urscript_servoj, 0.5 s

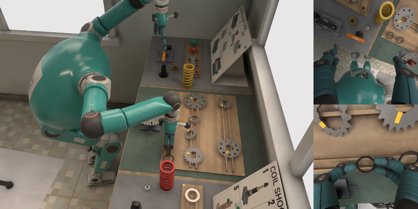R joints 112 127 -76 117 -72 87 -53, 377 -480 8, -1 -1 -100, -33 -94 1, 35, tips 0 -27 129, 12 25 130, -12 25 130. L joints 157 33 -66 71 -62 115 -8, 438 -53 251, 0 0 -100, 0 -100 0, 126, tips 0 75 145, 12 -74 147, -12 -74 147. Torso joints 259. Base. Camera 162 -1197 958, 16 70 -70, 98 -22 0
servoj([1.9602, 2.2093, -1.3304, 2.0458, -1.2603, 1.5220, -0.9201]) # right
rq_move(184) # right
set_thumb([0.000, -0.027, 0.129]) # right
set_index([0.012, 0.025, 0.130]) # right
set_middle([-0.012, 0.025, 0.130]) # right
servoj([2.7348, 0.5823, -1.1443, 1.2363, -1.0876, 2.0043, -0.1394]) # left
rq_move(0) # left
set_thumb([0.000, 0.075, 0.145]) # left
set_index([0.012, -0.074, 0.147]) # left
set_middle([-0.012, -0.074, 0.147]) # left
set_torso([0.259])
set_base([0.000, 0.000, 0.0000])

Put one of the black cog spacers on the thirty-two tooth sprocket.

servoj([2.0558, 2.2022, -1.2133, 2.0736, -1.1876, 1.6995, -0.8289]) # right
rq_move(214) # right
set_thumb([0.000, -0.024, 0.128]) # right
set_index([0.012, 0.022, 0.129]) # right
set_middle([-0.012, 0.022, 0.130]) # right
